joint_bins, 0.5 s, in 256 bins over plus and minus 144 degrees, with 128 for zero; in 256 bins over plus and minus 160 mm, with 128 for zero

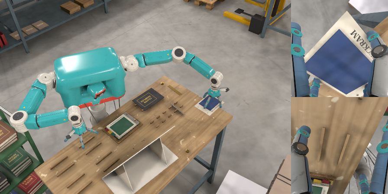R joints 80 50 -67 119 90 -92 -93, 382 -144 94, 2 0 -100, -100 4 -2, 126, tips 0 -73 123, 95 0 110, 0 72 124, -96 0 109. L joints 32 96 -61 54 -64 69 -9, 306 769 4, 1 -1 -100, 89 45 1, 124, tips 0 68 124, 86 0 117, 0 -69 124, -89 0 115. Torso joints 425. Base. Camera 1537 -59 1494, -68 19 -71, 31 95 -4

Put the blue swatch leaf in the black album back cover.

128 128 128 128 128 128 128 255 128 128 128 128 128 128 128 128 128 128 128 128 129 132 129 133 127 130 132 222 128 128 128 123 128 131 128 128 128 129 128 129 128 128 128 128
